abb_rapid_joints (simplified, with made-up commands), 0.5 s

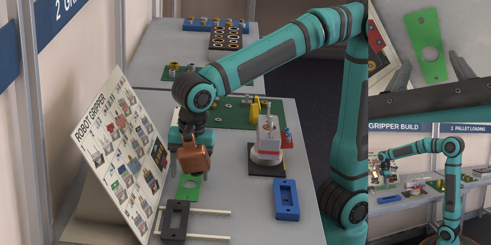R joints -23 -2 110 0 72 -54, 576 222 32, 0 0 -100, -98 22 0, 70. Camera 729 1506 798, -9 -90 -43, -100 9 3
MoveAbsJ [-23.4,-2.2,110.1,-0.2,71.7,-54.0], v10, fine, tool0;
g_MoveTo 70.4;

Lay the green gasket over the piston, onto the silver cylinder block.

MoveAbsJ [-23.4,-1.7,112.0,-0.2,69.4,-54.5], v50, fine, tool0;
